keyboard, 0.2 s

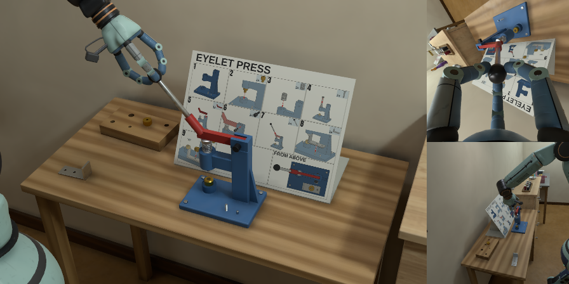R -158 656 1167, 59 76 -28, -12 42 90, 24, tips 0 -21 146, 17 10 146, -17 9 146. Base. Camera 1748, -2 59 81, 100 4 0

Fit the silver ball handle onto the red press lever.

> d3 f4 s1 x15
